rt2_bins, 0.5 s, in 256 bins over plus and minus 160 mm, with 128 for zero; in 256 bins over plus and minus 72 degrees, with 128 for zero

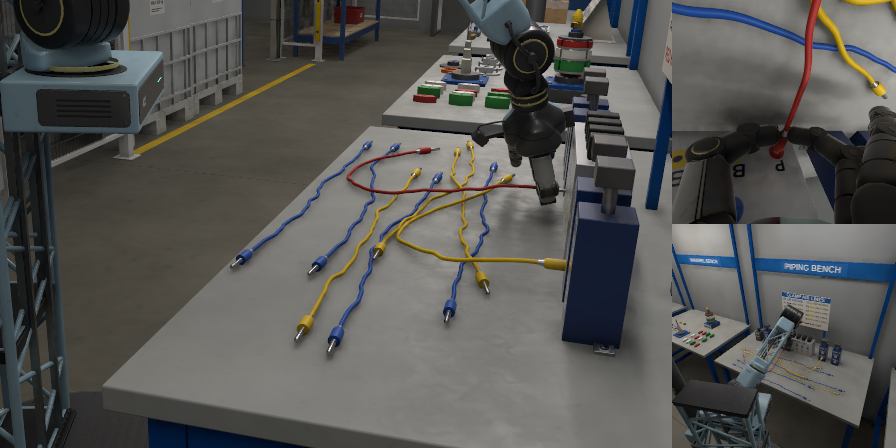R 852 -56 873, 31 23 -92, 8 96 27, 7, tips 0 -17 156, 30 114 166, 0 13 159, -30 113 166. Base. Camera 368 -1426 1293, 9 94 -33, 100 -8 4

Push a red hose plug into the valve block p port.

0 136 125 128 128 128 128 255 128 129 129 128 120 133 128 127 127 128 118 133 128 128 128
